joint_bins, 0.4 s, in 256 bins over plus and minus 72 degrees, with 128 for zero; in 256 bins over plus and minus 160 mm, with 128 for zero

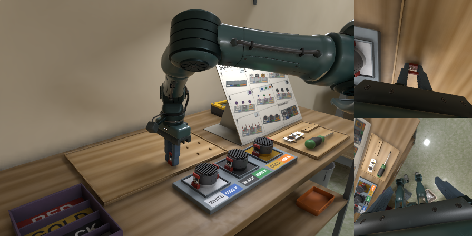R joints 118 36 -93 105 -65 97 -109, 399 -119 312, 0 0 -100, 0 -100 0, 110. L joints 55 108 -89 100 -84 57 -57, 235 592 25, 0 0 -100, 73 68 0, 22. Torso joints 397. Base. Camera -494 521 447, 93 7 -37, 8 -100 1

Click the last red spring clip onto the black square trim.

128 128 128 128 128 128 128 255 130 133 135 133 129 137 129 0 127 128 128 128
